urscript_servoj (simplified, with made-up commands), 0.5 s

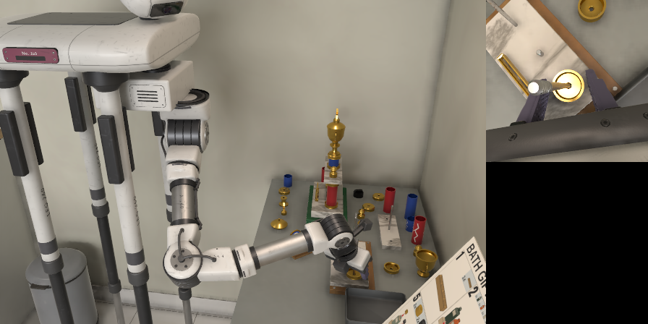R joints 83 55 -90 110 -105 76 -37, 707 -69 43, 26 46 -85, 87 -50 0, 51. Torso joints 667. Base. Camera 625 -1096 856, -19 88 -44, 98 20 -3
servoj([1.4538, 0.9533, -1.5712, 1.9272, -1.8266, 1.3224, -0.6493])
rq_move(136)
set_torso([0.667])
set_base([0.000, 0.000, 0.0000])

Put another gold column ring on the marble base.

servoj([1.3638, 1.0575, -1.4229, 1.9589, -1.7003, 1.4145, -0.5890])
set_torso([0.666])
set_base([0.000, 0.000, 0.0001])
